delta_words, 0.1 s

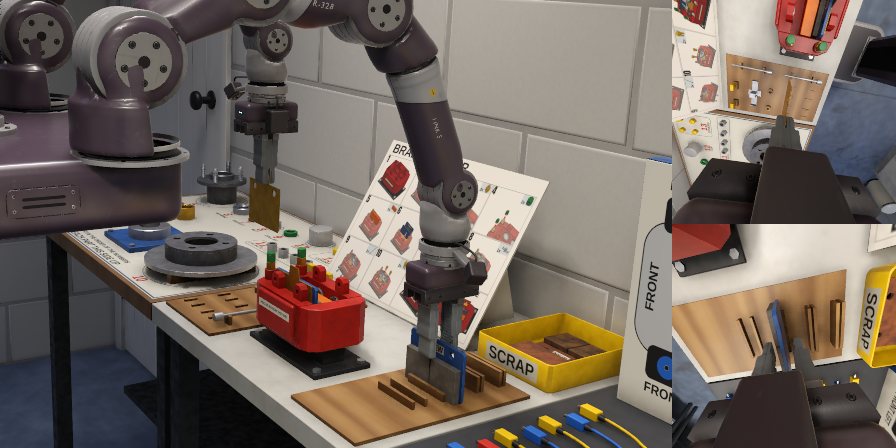R 163 490 1243, 1 100 0, 84 -1 54, 28. L -105 320 1546, 0 100 0, -84 0 -54, 1. Base. Camera 557, 1 25 97, 100 -4 0

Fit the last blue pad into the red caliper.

R right 0 close 28 L right 0 close 1 B500500500
